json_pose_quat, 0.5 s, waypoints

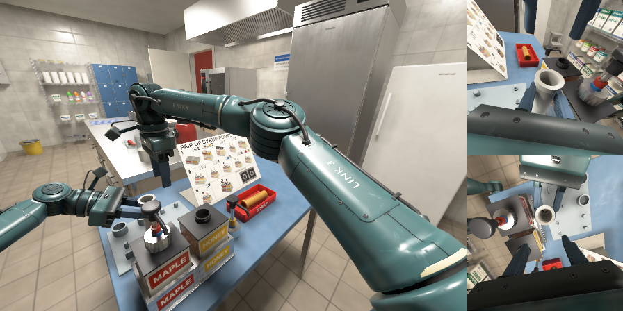R 569 -50 265, 0 1 -100, 97 22 0, 65. L 569 -3 173, -15 -92 -37, -99 16 1, 33. Base. Camera 112 -42 496, 83 -42 -38, -45 -89 0
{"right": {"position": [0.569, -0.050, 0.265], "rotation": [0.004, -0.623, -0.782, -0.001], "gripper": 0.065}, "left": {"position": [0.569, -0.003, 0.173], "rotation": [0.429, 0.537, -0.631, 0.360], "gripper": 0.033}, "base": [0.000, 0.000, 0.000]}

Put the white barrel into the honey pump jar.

{"right": {"position": [0.569, -0.008, 0.238], "gripper": 0.055}, "left": {"gripper": 0.000}}
